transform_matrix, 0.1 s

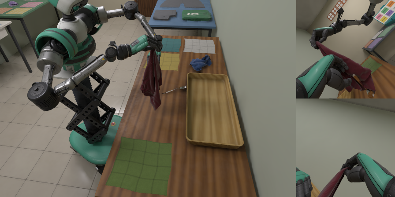R 533 -166 1222, 71 41 -57, 49 29 82, 0, tips 15 55 118, 24 53 125, 4 55 125, -12 49 122, -27 51 109. L 501 -97 1043, 11 -65 -76, 14 76 -63, 28, tips 15 -25 125, 21 -68 125, 4 -68 125, -12 -69 122, -28 -71 109. Base. Camera 652 -1044 1680, -14 74 -66, 99 16 -3
right matrix: -0.502 0.493 0.710 0.533 0.865 0.285 0.413 -0.166 0.001 0.822 -0.570 1.222; gripper: 0.000; thumb: 0.015 0.055 0.118; index: 0.024 0.053 0.125; middle: 0.004 0.055 0.125; ring: -0.012 0.049 0.122; little: -0.027 0.051 0.109
left matrix: -0.984 0.137 0.112 0.501 0.032 0.763 -0.646 -0.097 -0.174 -0.632 -0.755 1.043; gripper: 0.028; thumb: 0.015 -0.025 0.125; index: 0.021 -0.068 0.125; middle: 0.004 -0.068 0.125; ring: -0.012 -0.069 0.122; little: -0.028 -0.071 0.109
base: 0.000 0.000 0.000

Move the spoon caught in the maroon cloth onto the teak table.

right matrix: -0.503 0.493 0.710 0.533 0.865 0.285 0.414 -0.167 0.001 0.822 -0.570 1.222; thumb: 0.020 0.075 0.106; index: 0.019 0.034 0.116; middle: 0.005 0.045 0.120; ring: -0.012 0.050 0.122
left matrix: -0.984 0.137 0.113 0.499 0.032 0.763 -0.646 -0.104 -0.174 -0.632 -0.755 1.038; gripper: 0.027; thumb: 0.015 -0.026 0.125; index: 0.021 -0.067 0.125; middle: 0.005 -0.068 0.125; ring: -0.012 -0.068 0.122; little: -0.028 -0.070 0.109
